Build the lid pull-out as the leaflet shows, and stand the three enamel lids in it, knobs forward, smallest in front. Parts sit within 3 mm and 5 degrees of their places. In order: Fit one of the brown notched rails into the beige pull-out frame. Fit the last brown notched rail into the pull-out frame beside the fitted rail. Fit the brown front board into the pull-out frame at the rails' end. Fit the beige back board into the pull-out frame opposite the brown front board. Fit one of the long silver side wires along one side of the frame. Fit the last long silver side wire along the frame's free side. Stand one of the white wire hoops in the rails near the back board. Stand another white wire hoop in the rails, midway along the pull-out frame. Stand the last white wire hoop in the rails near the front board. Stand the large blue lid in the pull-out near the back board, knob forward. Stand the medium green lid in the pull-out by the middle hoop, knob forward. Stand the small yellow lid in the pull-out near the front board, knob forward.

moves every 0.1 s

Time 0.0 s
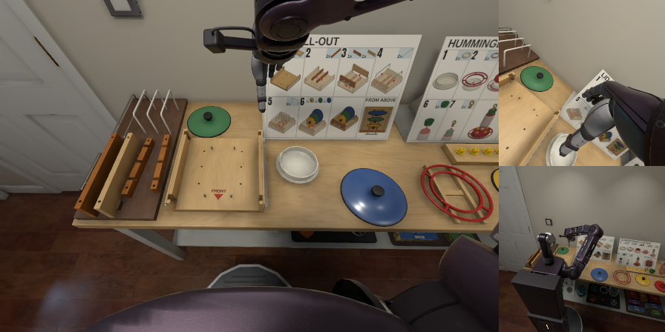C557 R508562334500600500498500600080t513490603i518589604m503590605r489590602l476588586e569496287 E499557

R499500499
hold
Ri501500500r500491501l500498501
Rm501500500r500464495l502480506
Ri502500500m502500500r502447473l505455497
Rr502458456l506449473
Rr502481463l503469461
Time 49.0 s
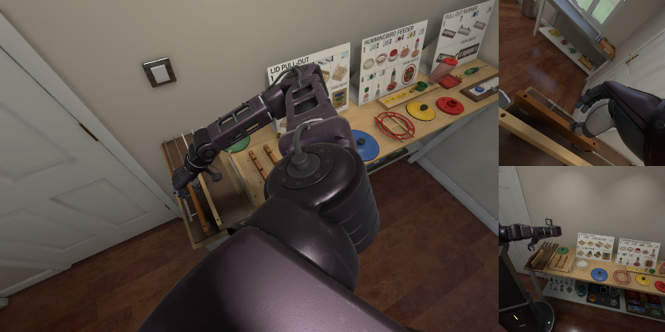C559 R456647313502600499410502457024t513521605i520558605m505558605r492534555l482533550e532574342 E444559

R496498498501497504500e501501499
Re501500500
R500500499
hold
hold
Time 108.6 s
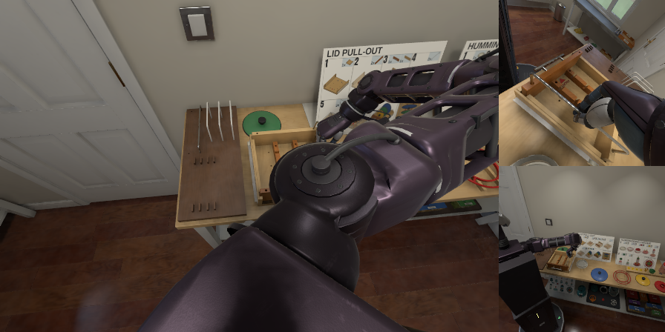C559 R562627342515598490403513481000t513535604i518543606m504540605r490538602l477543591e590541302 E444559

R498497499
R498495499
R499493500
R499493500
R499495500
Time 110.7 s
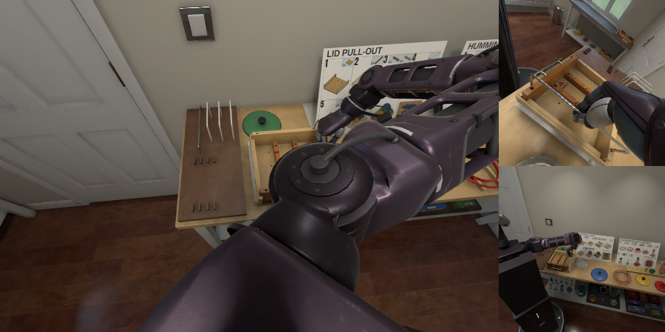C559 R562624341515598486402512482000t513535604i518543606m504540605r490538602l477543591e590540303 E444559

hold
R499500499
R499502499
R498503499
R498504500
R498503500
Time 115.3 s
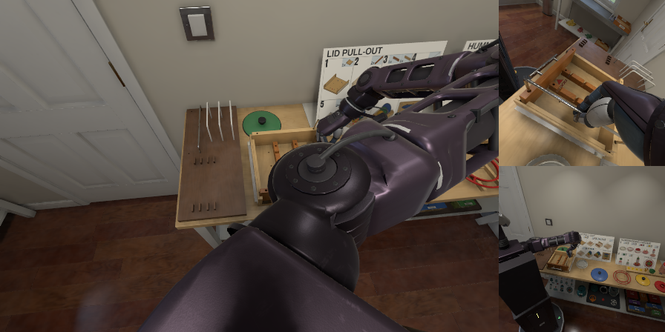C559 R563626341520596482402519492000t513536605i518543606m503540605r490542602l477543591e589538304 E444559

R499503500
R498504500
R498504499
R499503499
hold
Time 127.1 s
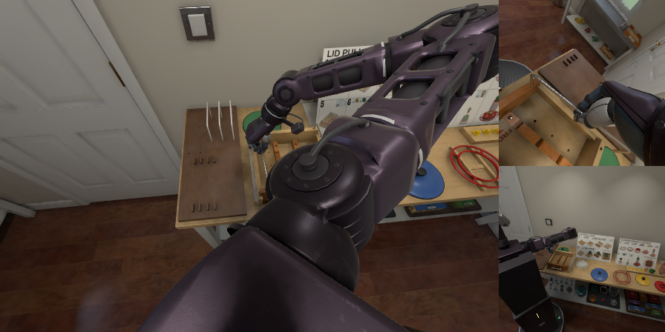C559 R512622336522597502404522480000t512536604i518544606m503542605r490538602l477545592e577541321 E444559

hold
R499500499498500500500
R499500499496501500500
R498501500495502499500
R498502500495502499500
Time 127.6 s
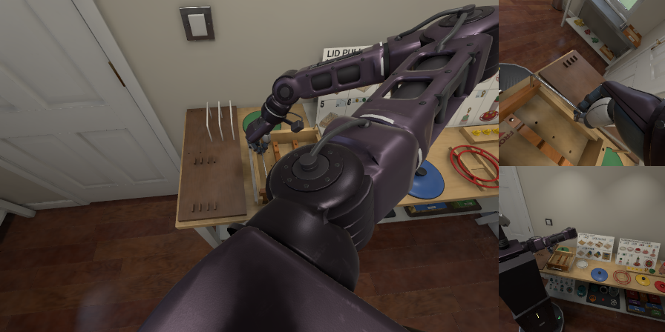C559 R512622336523597497404522481000t512536604i518544606m503542605r490538602l477545592e577541322 E444559

R498502500494502499500
R499501499495502500500
R499501500496501500500
R499501499497501499500
hold
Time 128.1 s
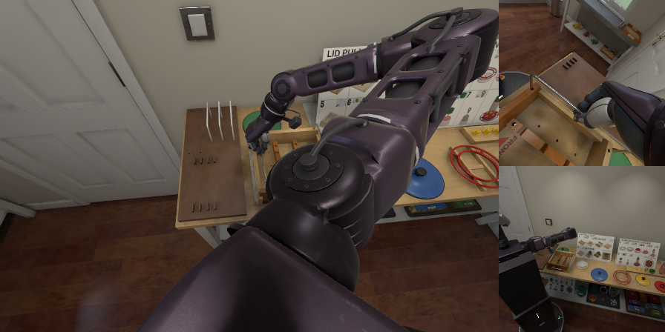C559 R512623336523597488404521482000t512536604i518544606m503542605r490538602l477545592e575543324 E444559

hold
hold
hold
hold
hold
hold
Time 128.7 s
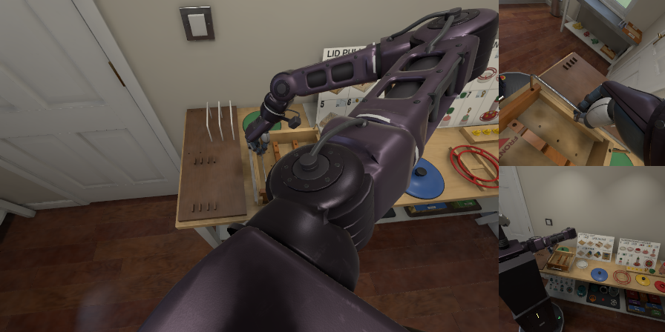C559 R512623335524596488404521482000t512536604i518544606m503542605r490538602l477545592e575543324 E444559

R500501499500500503500
R501503499501501505500
R501504499
R500504499
R498504499
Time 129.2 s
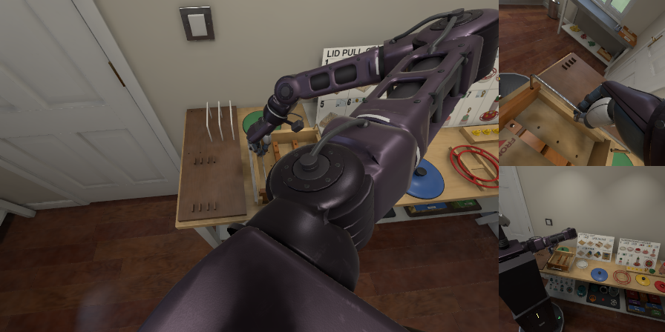C559 R512625335519597488403517483000t512536604i518544606m503542605r490538602l477545592e576542323 E444559

R498503499
R499504499
R499505499
Rr500503500
R499501500r500499500
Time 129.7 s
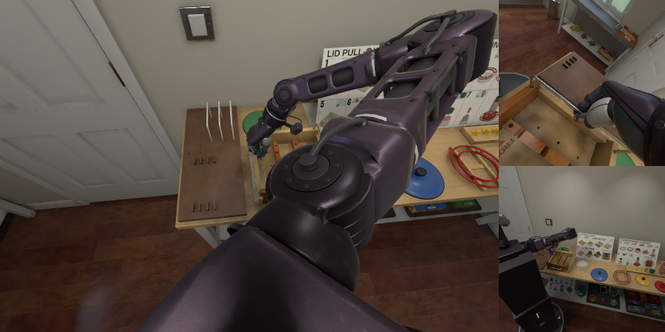C559 R512627335519597488403517483000t512536604i518544606m503542605r490540602l477545592e575543324 E444559

Rr500499500
Rr500499500
Rr500499499
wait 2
R499500499t501504499i500497499m500501500r500502500l500501500
Rt500499499i500501499m500504500r499507501l499504500
R499501499t500492500i500506500m500508500r499511501l500505500
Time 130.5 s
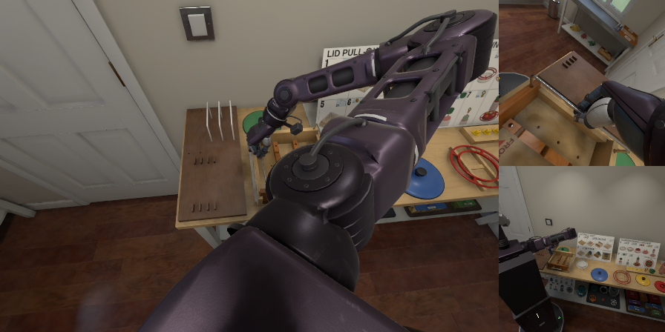C559 R512627335519597488403517483000t512535604i518545605m503545605r489542602l477547592e575543324 E444559

Rt500490500i500508500m500509500r500509500l499508500
R499501499r501508500l500506500
R498501499r501506500l500504500
hold
hold
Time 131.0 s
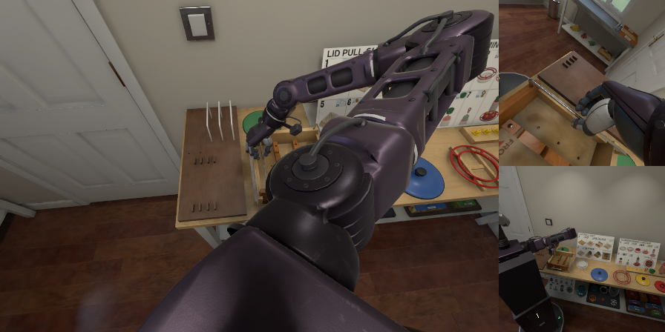C559 R512627335519597488403517483013t512526604i518552605m503553605r490553602l477554592e575543324 E444559

hold
hold
hold
hold
R496479502500499501500
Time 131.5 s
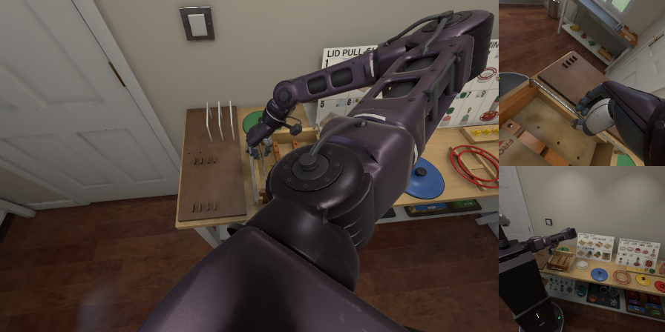C559 R512627335519597488403517483014t512526604i518552605m503553605r490553602l477554592e575543324 E444559

R491461505
R480460515501496504500
R469473524502493507500
R461482532502491509500
R458486534502491509500
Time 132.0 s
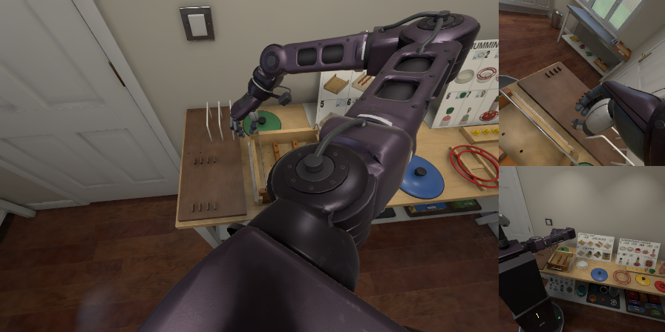C559 R498611347510599492404507473014t512526604i518552605m503553605r490553602l477554592e572545327 E444559

R459486533502491509500
R460486532502491509500
R460485532502492509500
R461486531502492509500
R468489525502493507500
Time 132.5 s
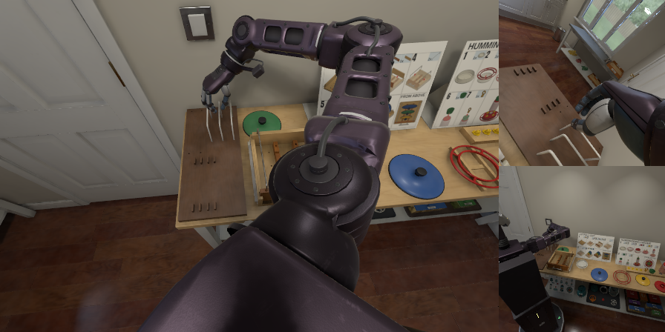C559 R478604363495600495409493458014t512526604i518552605m503553605r490553602l477554592e555552338 E444559

R477492518502495505500
R487495509
hold
R500499499501500501500
hold
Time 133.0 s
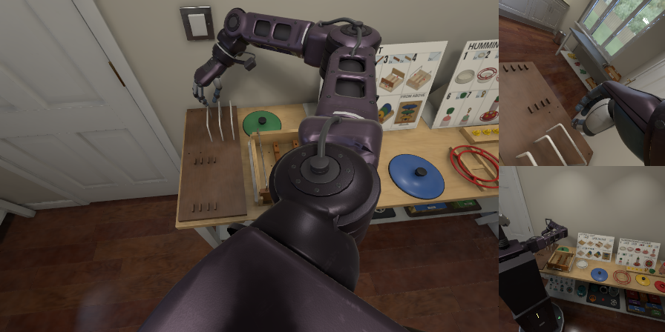C559 R473603367492600496411491455014t512526604i518552605m503553605r490553602l477554592e548554341 E444559

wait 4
R501500498
hold
hold
R500499499
hold
hold
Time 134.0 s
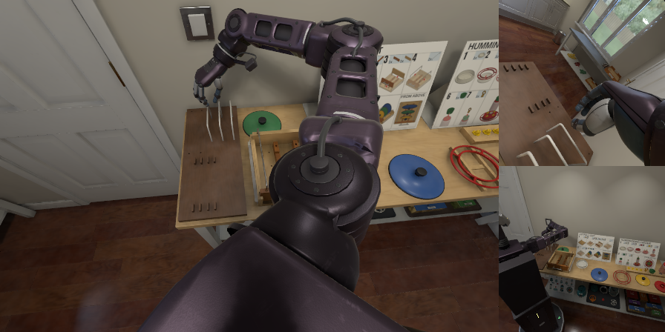C559 R474603367491600496411491455014t512526604i518552605m503553605r490553602l477554592e549554341 E444559

B501502496
B507510484
B515521467
B522531450
R495499497500500499500 B528539439
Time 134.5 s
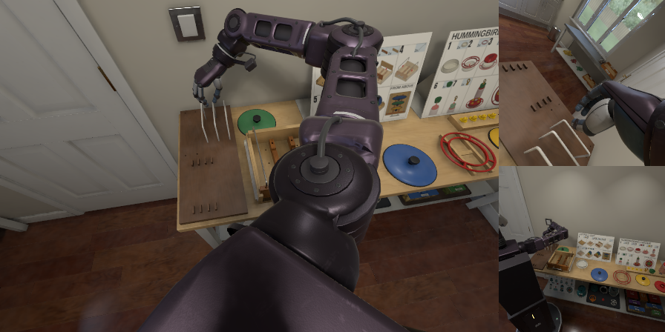C559 R473603366491600496411490455014t512526604i518552605m503553605r490553602l477554592e547554340 E444559

B531542434
B531542433
B528538438
B523532449
B516523464
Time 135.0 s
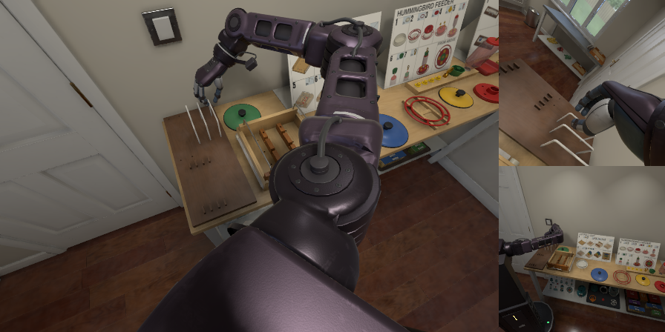C559 R474603367492600496411491456014t512526604i518552605m503553605r490553602l477554592e549554342 E444559

B508512481
hold
hold
hold
hold
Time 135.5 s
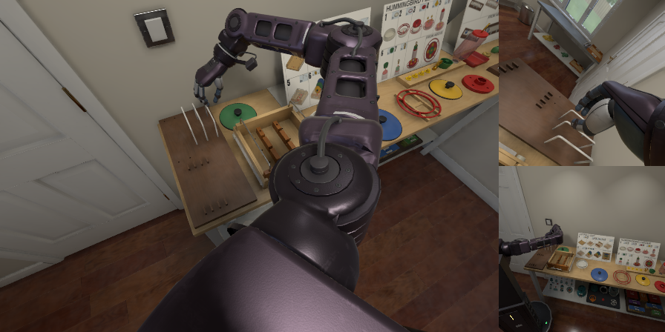C559 R474603367492600496411491455014t512526604i518552605m503553605r490553602l477554592e548554341 E444559

hold
hold
hold
hold
hold
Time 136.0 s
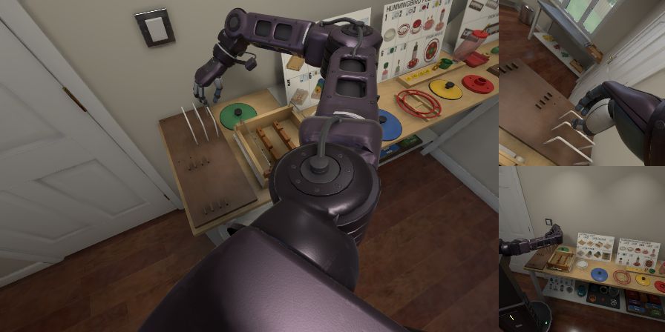C559 R474603367492600496411491455014t512526604i518552605m503553605r490553602l477554592e548554341 E444559

hold
R493513513t500499500i500501500l500501500
R486527528
R482535537
R482534536
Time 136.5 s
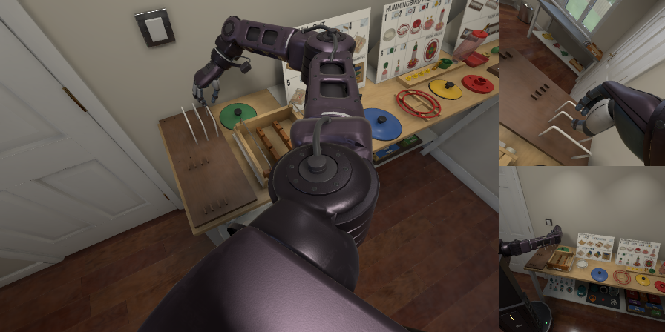C559 R469612376492600495411490455015t512525604i518553605m503553605r490553602l477555592e537559344 E444559

R486528529
R490520519
R495510509
hold
hold
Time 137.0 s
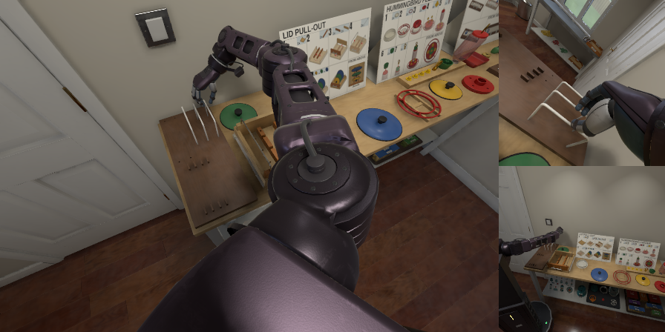C559 R465621386492600495411491455015t512525604i518553605m503553605r490553602l477555592e520566344 E444559

R501499499501501500500
hold
hold
hold
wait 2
R499499498
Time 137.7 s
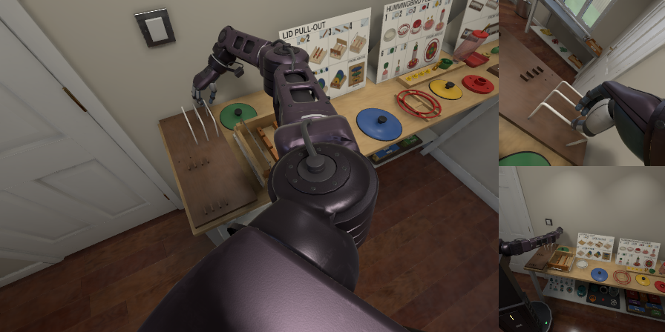C559 R465621386492600496411491456015t512525604i518553605m503553605r490553602l477555592e521565344 E444559

hold
hold
R500499498
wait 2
R500511498
R500523497
